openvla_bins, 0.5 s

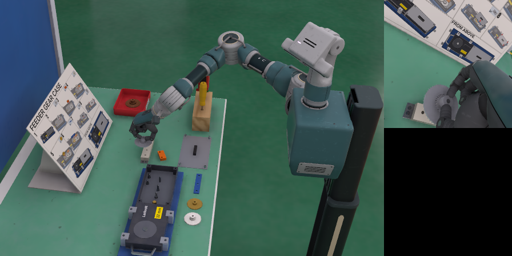R -180 43 1847, -4 80 60, -95 -22 24, 5, tips 18 32 107, 18 60 108, 6 45 63, -10 43 56, -22 42 51. Base. Camera 1236, 3 -80 -60

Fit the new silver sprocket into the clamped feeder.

128 128 128 128 128 128 0 128 128 128 128 128 128 128 128 128 128 128 128 128 128 128 63 102 129
